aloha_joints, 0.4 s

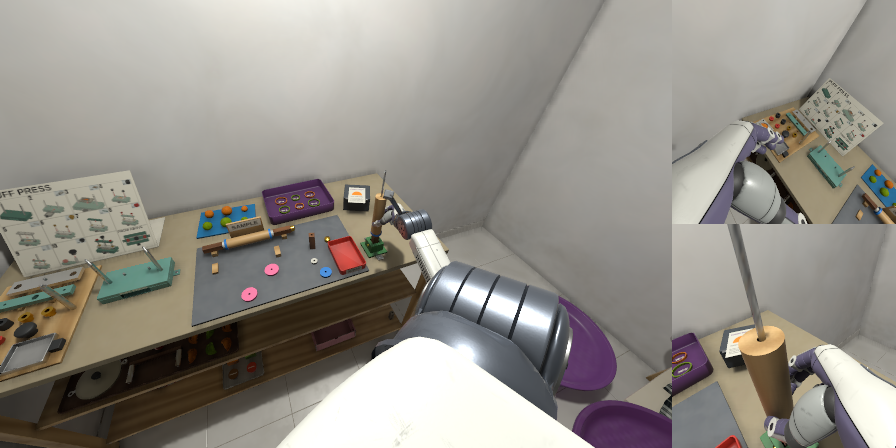R joints -15 25 44 102 20 -53 67, 416 -651 153, 67 6 -74, 11 -99 2, 31, tips 16 21 125, 24 67 125, 6 67 125, -10 43 56, -22 42 51. L joints 33 52 4 123 61 -88 90, 540 296 466, 39 -71 -58, -79 -58 18, 96, tips 15 12 123, 21 -106 124, 4 -106 125, -13 -107 122, -28 -104 102. Torso joints 806. Base. Head -49 42. Camera 105 -63 723, 49 -56 -67, -75 -66 0
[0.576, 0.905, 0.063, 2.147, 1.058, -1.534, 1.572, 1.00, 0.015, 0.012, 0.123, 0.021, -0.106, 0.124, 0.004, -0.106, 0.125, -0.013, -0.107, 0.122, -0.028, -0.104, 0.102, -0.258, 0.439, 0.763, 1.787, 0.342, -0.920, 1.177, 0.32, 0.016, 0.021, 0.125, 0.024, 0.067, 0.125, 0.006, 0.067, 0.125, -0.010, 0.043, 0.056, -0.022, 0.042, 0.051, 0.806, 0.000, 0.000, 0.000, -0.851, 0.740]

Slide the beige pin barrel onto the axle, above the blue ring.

[0.575, 0.905, 0.063, 2.147, 1.058, -1.534, 1.572, 1.00, 0.015, 0.012, 0.123, 0.021, -0.106, 0.124, 0.004, -0.106, 0.125, -0.013, -0.107, 0.122, -0.028, -0.104, 0.102, -0.258, 0.438, 0.764, 1.788, 0.342, -0.921, 1.177, 0.50, 0.016, 0.010, 0.125, 0.024, 0.079, 0.125, 0.006, 0.079, 0.125, -0.010, 0.042, 0.058, -0.022, 0.041, 0.053, 0.806, 0.000, 0.000, 0.000, -0.851, 0.740]
